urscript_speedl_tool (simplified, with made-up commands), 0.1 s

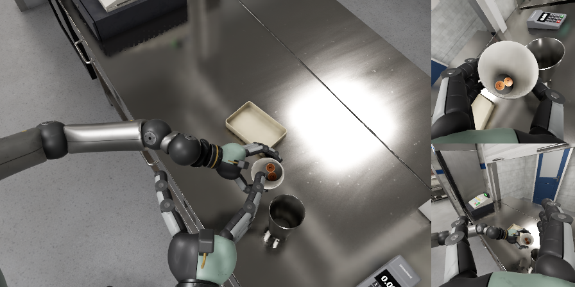R -16 509 224, 8 7 99, 100 3 -9, 126, tips 0 -75 145, 23 74 147, 0 74 147, -23 74 147. L 125 861 419, 89 45 -2, -28 52 -81, 66, tips 0 48 145, 23 -34 147, 0 -36 146, -23 -33 146. Camera 1069, -1 86 50, 100 1 0

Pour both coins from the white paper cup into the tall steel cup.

right: speedl(in_tool([0.000, 0.000, 0.000, 0.00, 0.00, 0.00]), a=5)
right: rq_move(0)
right: set_thumb([0.000, 0.000, 0.000])
right: set_index([0.000, 0.000, 0.000])
right: set_middle([0.000, 0.000, 0.000])
right: set_ring([0.000, 0.000, 0.000])
left: speedl(in_tool([0.059, -0.041, 0.097, 0.37, 0.00, 0.97]), a=5)
left: rq_move(153)
left: set_thumb([0.000, 0.000, 0.000])
left: set_index([0.000, 0.000, 0.000])
left: set_middle([0.000, 0.000, 0.000])
left: set_ring([0.000, 0.000, 0.000])
